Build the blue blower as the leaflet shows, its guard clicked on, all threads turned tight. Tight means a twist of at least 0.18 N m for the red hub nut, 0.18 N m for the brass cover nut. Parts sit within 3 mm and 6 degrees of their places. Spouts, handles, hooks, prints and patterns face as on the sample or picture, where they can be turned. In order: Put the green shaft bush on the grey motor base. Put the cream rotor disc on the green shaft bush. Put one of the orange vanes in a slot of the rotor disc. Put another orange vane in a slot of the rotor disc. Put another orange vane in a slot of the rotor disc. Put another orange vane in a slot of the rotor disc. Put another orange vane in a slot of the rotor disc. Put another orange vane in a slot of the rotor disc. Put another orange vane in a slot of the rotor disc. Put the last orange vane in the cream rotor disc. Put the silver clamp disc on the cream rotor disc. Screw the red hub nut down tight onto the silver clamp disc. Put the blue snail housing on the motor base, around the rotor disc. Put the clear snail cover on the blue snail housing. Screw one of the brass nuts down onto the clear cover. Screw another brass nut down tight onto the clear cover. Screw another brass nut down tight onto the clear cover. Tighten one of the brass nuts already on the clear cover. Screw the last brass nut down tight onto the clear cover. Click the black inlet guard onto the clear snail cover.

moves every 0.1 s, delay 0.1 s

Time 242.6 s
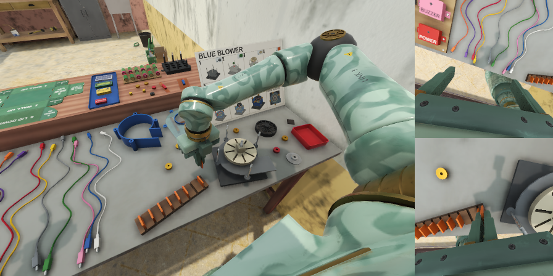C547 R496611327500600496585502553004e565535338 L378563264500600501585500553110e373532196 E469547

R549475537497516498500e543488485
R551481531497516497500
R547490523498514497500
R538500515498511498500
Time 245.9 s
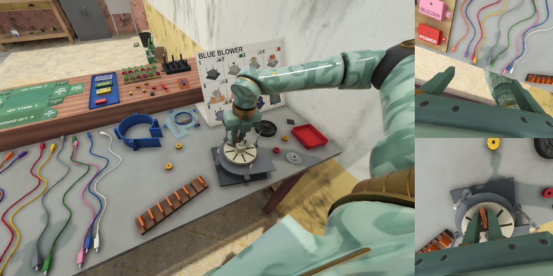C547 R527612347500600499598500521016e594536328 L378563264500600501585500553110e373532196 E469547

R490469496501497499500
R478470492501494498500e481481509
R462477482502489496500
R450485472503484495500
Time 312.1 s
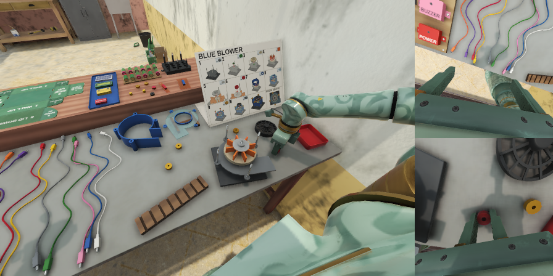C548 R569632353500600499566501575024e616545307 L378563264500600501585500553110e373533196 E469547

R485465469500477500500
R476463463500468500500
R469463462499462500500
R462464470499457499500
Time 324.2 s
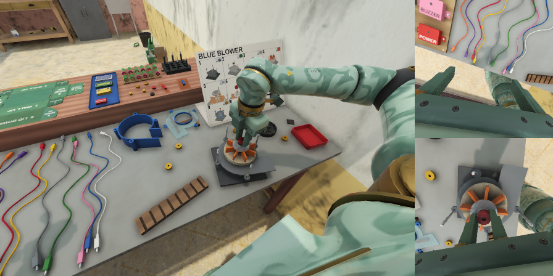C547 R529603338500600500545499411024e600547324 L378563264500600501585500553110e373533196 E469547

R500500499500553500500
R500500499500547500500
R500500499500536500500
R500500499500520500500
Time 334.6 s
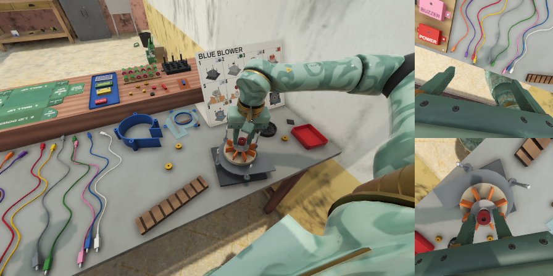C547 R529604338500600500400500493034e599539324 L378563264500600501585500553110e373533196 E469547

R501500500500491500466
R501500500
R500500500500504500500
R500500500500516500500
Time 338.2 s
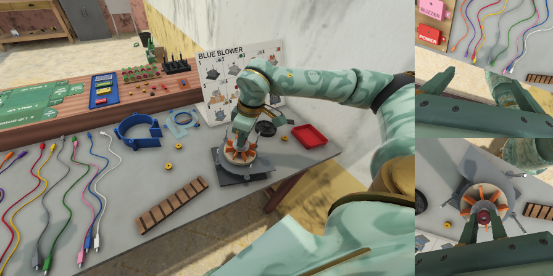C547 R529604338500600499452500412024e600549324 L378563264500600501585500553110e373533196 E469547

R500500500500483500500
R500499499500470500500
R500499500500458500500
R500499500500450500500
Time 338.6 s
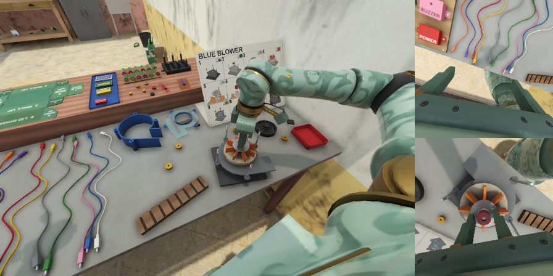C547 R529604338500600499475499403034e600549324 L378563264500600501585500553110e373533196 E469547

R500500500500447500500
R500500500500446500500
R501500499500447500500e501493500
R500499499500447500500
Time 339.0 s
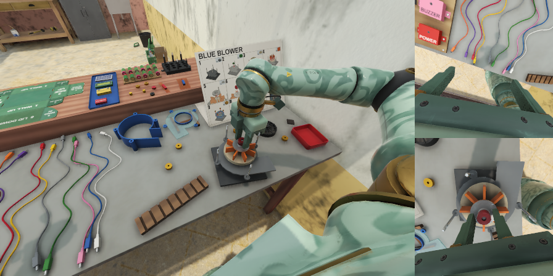C547 R528604338500600499552499414034e599547324 L378563264500600501585500553110e373533196 E469547

R500499500500446500500
R500499500500446500500
R501500500500446501500
R500500499500446501500
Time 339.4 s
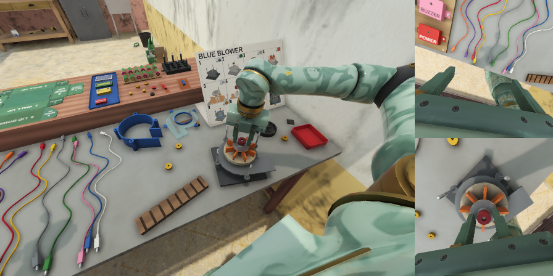C547 R529604338501600499598499479034e599545324 L378563264500600501585500553110e373533196 E469547

R500499499500446500500
R500499500500446500500
R500499500500446500500
R501500500500446500500e501492500
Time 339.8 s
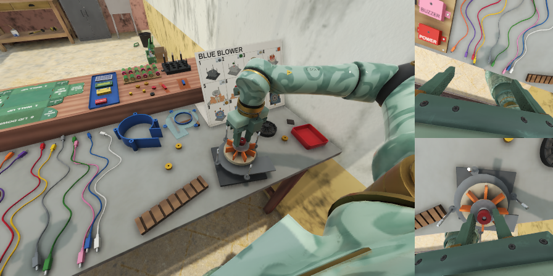C547 R528604338500600499582500557034e599544324 L378563264500600501585500553110e373533196 E469547

R500500500500446500500
R500499499500446500500
R500499499500446501500
R501500500500446501500
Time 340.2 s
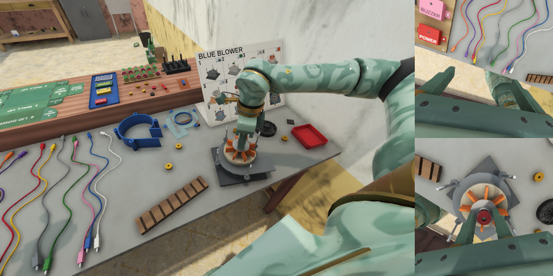C547 R528604338501600499515501599034e599542325 L378563264500600501585500553110e373533196 E469547

R501500500500446500500
R500499500500446500500
R500499500500446500500
R500500499500446500500
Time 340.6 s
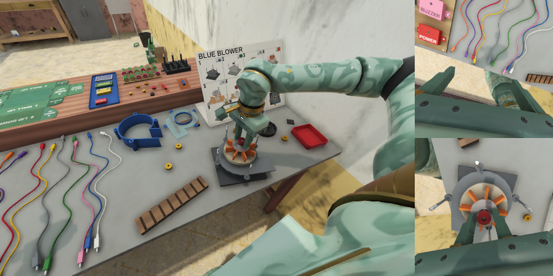C547 R529604338500600499438501578034e599541324 L378563264500600501585500553110e373533196 E469547

R500500499500446500500
R500499500500447500500e498493501
R500499500500455500500
R500499500500464500500
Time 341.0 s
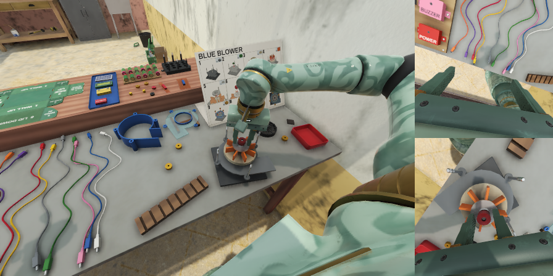C547 R529604338500600499400500508034e599539324 L378563264500600501585500553110e373533196 E469547

R501500499500478500500
R500500500500490500466
R500500500500498500500
R500499499500504500500
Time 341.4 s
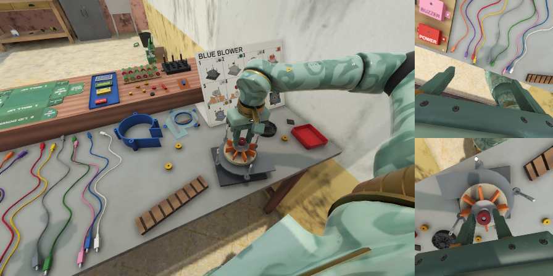C547 R529604338500600499404500472026e599538325 L378563264500600501585500553110e373533196 E469547

R500500499500516500500
R500500500500529500500
R500500500500542500500
R500500500500551500500
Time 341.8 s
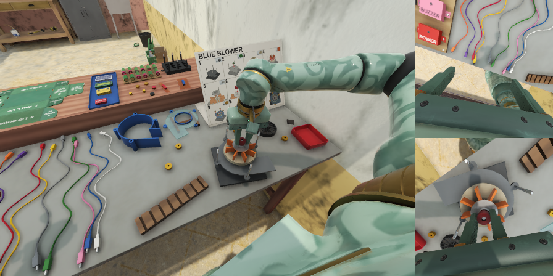C547 R529604338500600499400500494024e599539324 L378563264500600501585500553110e373533196 E469547

R500500499500555500500
R500500499500555500500
R500500499500555500500
R500500499500555500500e500500500
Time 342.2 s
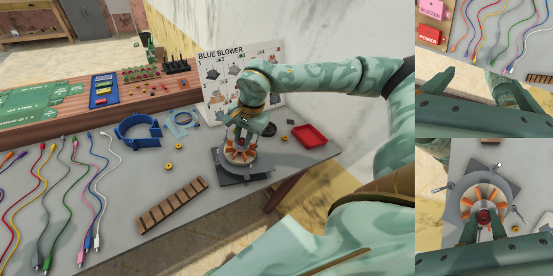C548 R529604338500600499427501568024e599541324 L378563264500600501585500553110e373533196 E469547

R500500499500555500500
R500500499500555500500
R500500499500555500500
R500500499500555500500
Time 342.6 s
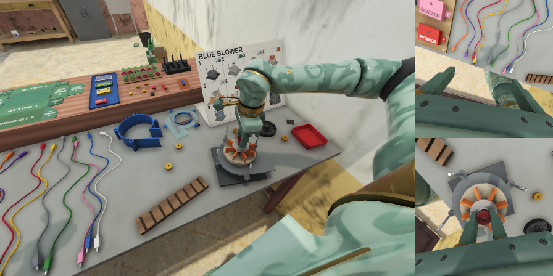C547 R528604338500600500501500600024e599542324 L378563264500600501585500553110e373533196 E469547

R500501499500555500500
R500502499500555500500
R500504499500555500500
R500505499500556500500
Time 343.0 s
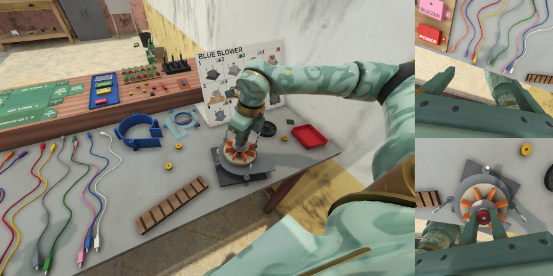C547 R528604338500600500575500566024e599544324 L378563264500600501585500553110e373533196 E469547

R500506499500555500500e500503500
R500506499499555500500e501501500
R500506499499555500500e500504500
R500506499499553500500
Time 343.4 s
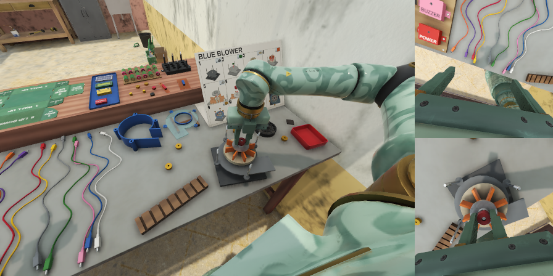C547 R528604339500600500599500488024e599545325 L378563264500600501585500553110e373533197 E469547

R500506499500547500500
R500506499500537500500
R500506499500521501500
R500506499500507501500
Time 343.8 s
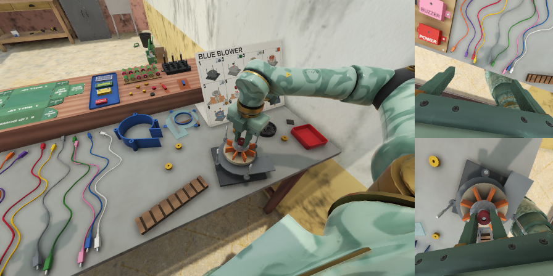C547 R528604339501600500568499427024e599547324 L378563264500600501585500553110e373533196 E469547

hold
hold
R500506499499521500500
R500506499500543500500
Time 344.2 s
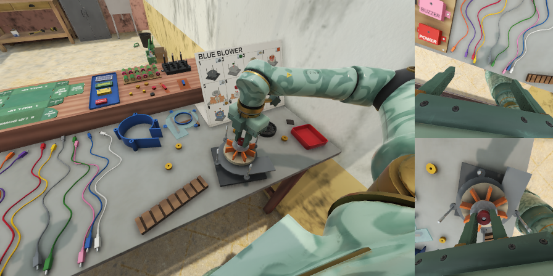C547 R528604339500600500563500423024e600547324 L378563264500600501585500553110e373533196 E469547

R500506499500551500500
R500506499499548500500
R500506499499529500500
R500506499500510500500
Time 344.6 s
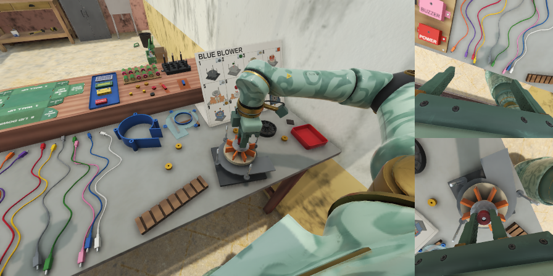C547 R528604339500600500499500400024e599549324 L378563264500600501585500553110e373533196 E469547

hold
hold
R500503499
R500500499499499500510
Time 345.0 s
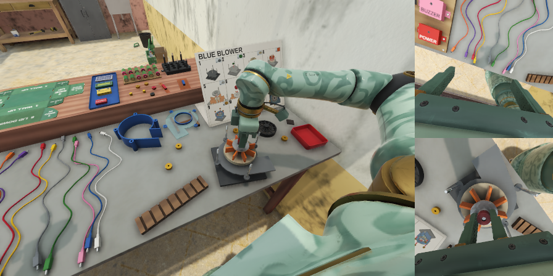C547 R528604339500600500490500401024e599549324 L378563264500600501585500553110e373533196 E469547

R500499499499498500500
R500499500500494500500
R500499500500482500500
R500500500500469500500
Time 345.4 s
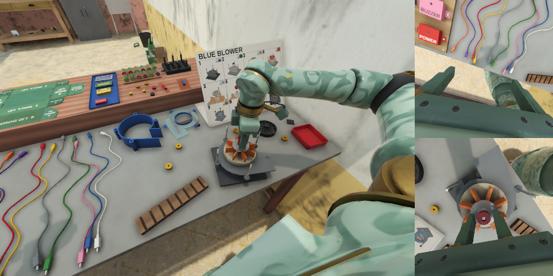C547 R529604338501600499497499400034e599549324 L378563264500600501585500553110e373533196 E469547

R500500500500458500500e500493501
R500500499500449500500
R500499499500446501500
R500500500500445500500
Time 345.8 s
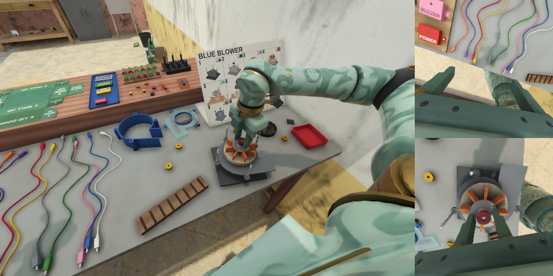C547 R528604338500600499561499420034e599547324 L378563264500600501585500553110e373533196 E469547

R501500500500446500500
R500500500500445500500
R500499500500445500500
R500499499500445500500
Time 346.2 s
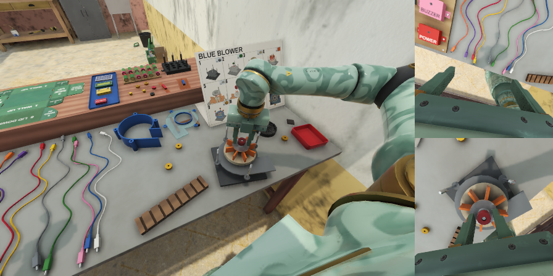C547 R528604338501600499600499491034e599545324 L378563264500600501585500553110e373533196 E469547

R500500499500445501500
R501500499500446500500e500494500
R501499500500445500500
R500499500500445500500
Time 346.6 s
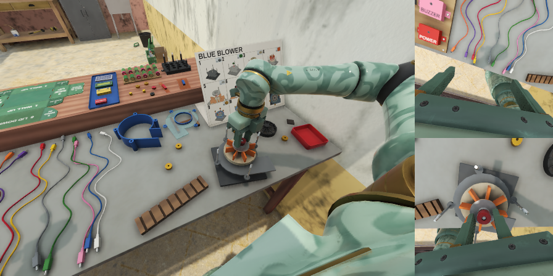C547 R529604338501600499574500568034e599544324 L378563264500600501585500553110e373533196 E469547

R500500500500445500500
R500500500500445500500
R500500500500446500500
R500500499500447500500
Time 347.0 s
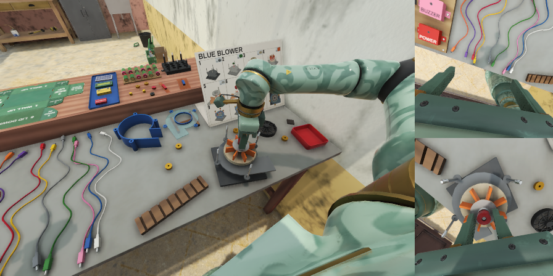C547 R529604338501600499499501600034e599542324 L378563264500600501585500553110e373533196 E469547

R500500499500453500500
R501499500500463500500e500494500
R501499500500478500500
R500499500500491500466
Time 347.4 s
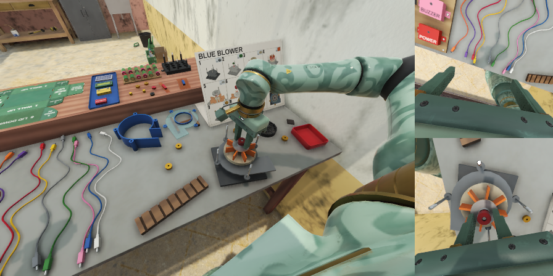C547 R529604338501600500440501580034e599541324 L378563264500600501585500553110e373533196 E469547

hold
R500500499499504500500
R500501499499522500500
R500502499500541500500
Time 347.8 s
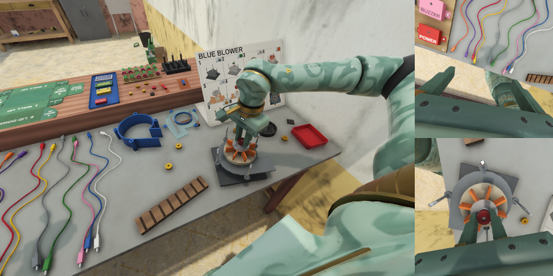C547 R529604338501600500442501582024e599540324 L378563264500600501585500553110e373533196 E469547

R500503499500550500500
R500505499500548500500
R500505499500530500500
hold
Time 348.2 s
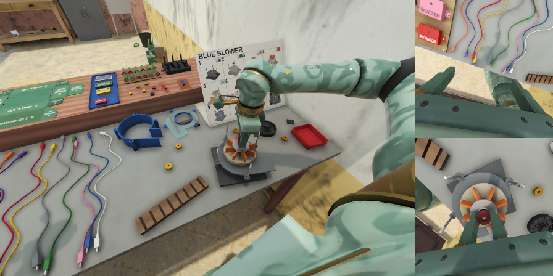C547 R528604338501600499505500600024e599542325 L378563264500600501585500553110e373533196 E469547

R500505499500502500500
hold
R500505499500503500500
R500506499500518500500
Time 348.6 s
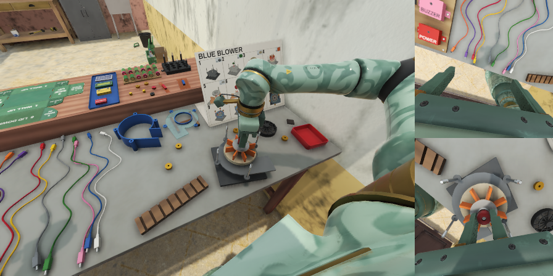C547 R528604338501600499510500600024e599542325 L378563264500600501585500553110e373533196 E469547

R500506499500534500500
R500506499500541500500
R500506499500539500500
R500506499500524500500
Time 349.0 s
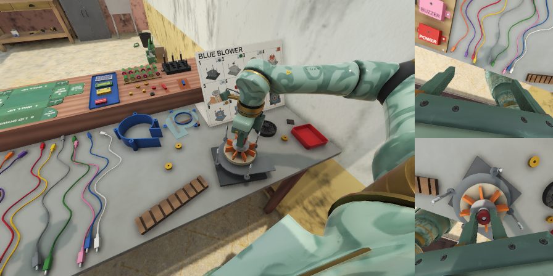C547 R528604338500600500555500583024e599543325 L378563264500600501585500553110e373533196 E469547

R500506499500509500500
hold
hold
R500506499500517500500
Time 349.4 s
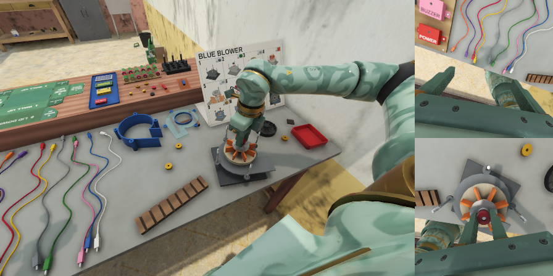C547 R528604338500600500566500575024e599544325 L378563264500600501585500553110e373533196 E469547

R500506499500534500500e500501500
R500506499500540500500e500501500
R500507499499538500500
R500506499499524500500
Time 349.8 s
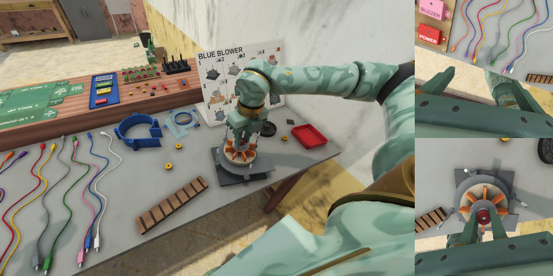C547 R528604339500600500593500538024e599544325 L378563264500600501585500553110e373533196 E469547

hold
hold
R500504499
R500501499500502500510
hold
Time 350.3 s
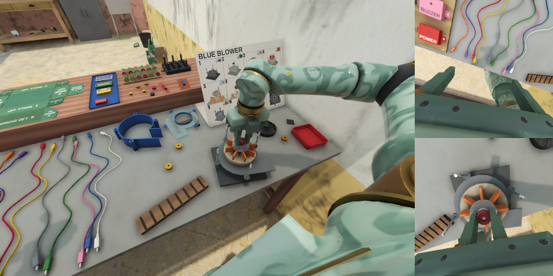C547 R528604338501600500597500526024e599544325 L378563264500600501585500553110e373533196 E469547

R500500499
hold
R500497500
R500488500
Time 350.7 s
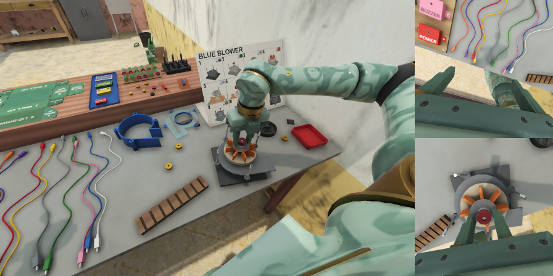C547 R528604338501600500597499524034e599544324 L378563264500600501585500553110e373533196 E469547

R500478500
R500475500
R501478500
R501487499
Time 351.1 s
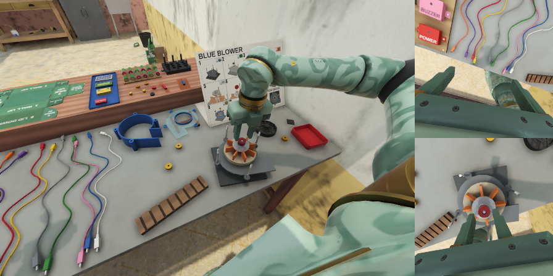C547 R528596338500600500597500524034e600542324 L378563264500600501585500553110e373533196 E469547

R500496500
hold
hold
hold
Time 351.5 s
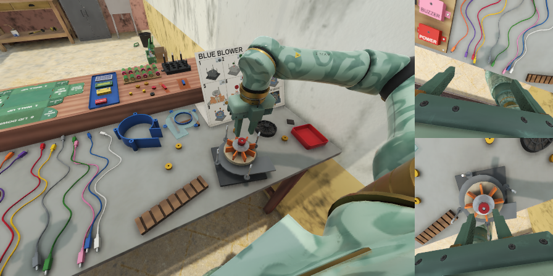C547 R529593338501600500597499524034e599541324 L378563264500600501585500553110e373533196 E469547

B501499494
B504498483
B507497471
B509496459
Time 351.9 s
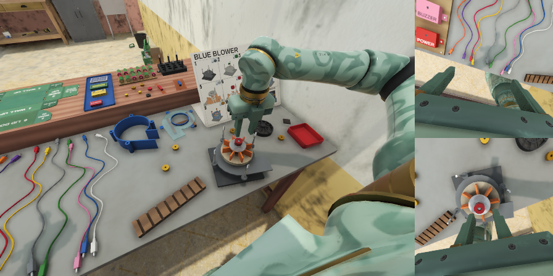C547 R529593338501600500597499524034e598541325 L378563264500600501585500553110e373533194 E469547

B511495450
B512494441
B514493434
B515492428
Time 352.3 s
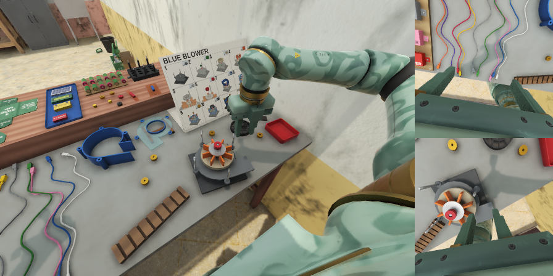C547 R529593338501600500597499524034e597541326 L378563264500600501585500553110e374533192 E469547

B516492425
B517492424
B516492425
B515492427
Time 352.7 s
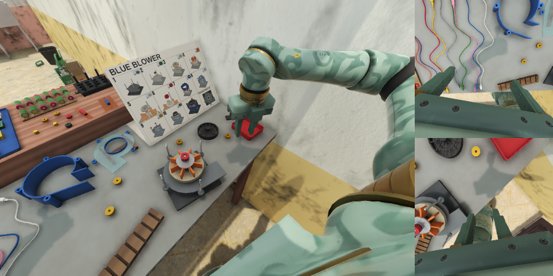C547 R529593338501600500597499524034e596541326 L378563264500600501585500553110e374533191 E469547

B515492432
B514493437
B511494447
R500499498 B510495455
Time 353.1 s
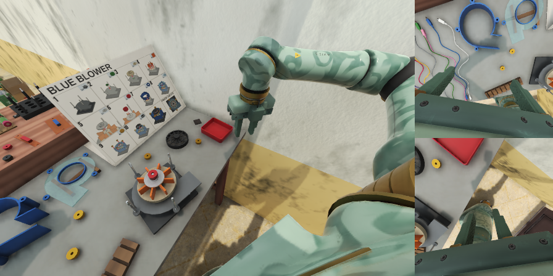C548 R529593338501600500597500524034e597541325 L378563264500600501585500553110e373533192 E469547

B508497466
B505498478
B502499490
hold
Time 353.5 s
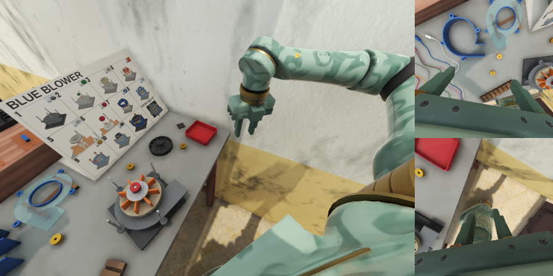C548 R529593338501600500597500524034e599541324 L378563264500600501585500553110e373533195 E469547

hold
hold
hold
hold
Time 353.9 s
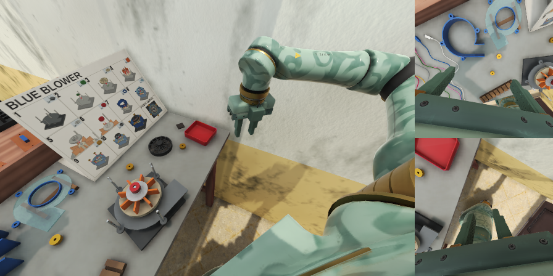C547 R529593338501600500597499524034e600541324 L378563264500600501585500553110e373533196 E469547

hold
hold
E513500
E540499
E574498
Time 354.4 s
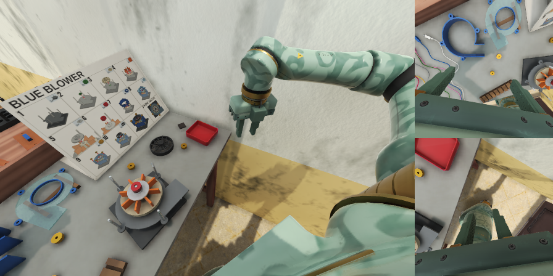C547 R531593337501600500598499521034e602541322 L379563267500600501586500550110e372533200 E471547

E604498
E621497
E623497
E607498
